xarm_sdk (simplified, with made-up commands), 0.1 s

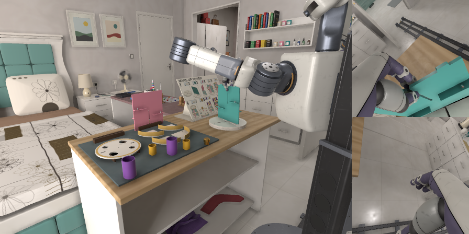R 371 -390 301, 0 0 -100, 100 0 0, 96, tips 15 -12 123, 21 106 124, 4 106 125, -13 107 122, -28 104 102. L 498 154 218, -6 -6 -100, -22 97 -4, 0, tips 15 -38 124, 23 -52 125, 7 -53 125, -10 -43 56, -22 -42 50. Base. Camera -580 678 403, 94 -18 -29, -19 -98 -3
right.set_servo_cartesian([370.7, -389.8, 301.5, -180.0, 0.0, 90.0])
right.set_gripper_position(850)
right.move_thumb(14.9, -12.0, 123.1)
right.move_index(21.1, 105.6, 124.2)
right.move_middle(3.9, 106.3, 125.3)
right.move_ring(-12.5, 106.7, 121.6)
right.move_little(-28.1, 104.4, 102.2)
left.set_servo_cartesian([498.2, 154.1, 217.6, -177.7, -4.2, -167.3])
left.set_gripper_position(0)
left.move_thumb(15.0, -37.6, 123.8)
left.move_index(23.4, -51.8, 125.4)
left.move_middle(6.7, -52.7, 124.9)
left.move_ring(-10.4, -43.2, 55.6)
left.move_little(-22.0, -41.9, 50.4)
base.move(0.0, 0.0, 0.0)

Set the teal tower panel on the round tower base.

right.set_servo_cartesian([370.5, -389.9, 301.6, -180.0, 0.0, 90.0])
left.set_servo_cartesian([497.2, 159.4, 217.7, -177.7, -4.2, -167.3])
left.move_thumb(17.4, -52.5, 117.8)
left.move_index(21.2, -42.7, 121.6)
left.move_middle(6.2, -47.4, 122.5)
left.move_ring(-10.6, -43.5, 55.4)
left.move_little(-21.6, -41.9, 50.4)
